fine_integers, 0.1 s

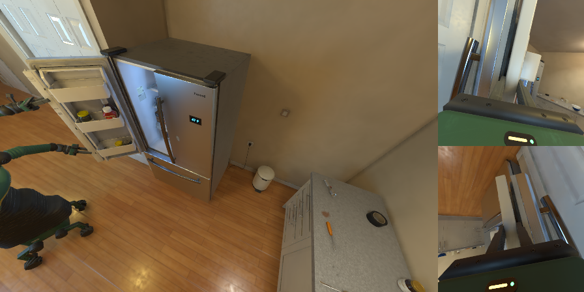R 722 56 927, 81 -27 -52, 32 95 0, 30. L 733 52 1501, 93 -31 20, -32 -95 0, 30. Base. Camera 1015 -1462 2131, 49 49 -72, 76 -64 8
72226,5592,92685,3432,20956,-1911,2984,73339,5204,150070,18180,-2998,22303,2962,0,0,0

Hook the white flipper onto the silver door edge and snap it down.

72087,5698,91838,3475,21063,-1891,0,73314,5180,149629,18182,-3097,22304,21,-17,3,0
